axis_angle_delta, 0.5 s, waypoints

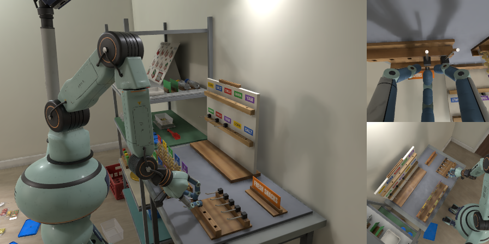R 369 -306 82, 74 2 -67, 35 84 42, 21, tips 0 -24 147, 19 11 146, 8 -5 130. Base. Camera 20 -1072 636, 35 88 -31, 92 -38 -4

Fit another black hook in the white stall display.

position: 0.2 0.0 -1.5; rotation: 0.30 -0.59 -0.75 0.3; gripper: 2.1; thumb: 0.0 0.0 0.0; index: 0.0 0.0 0.0; middle: 0.0 0.0 0.0
base: 0.0 0.0 0.0
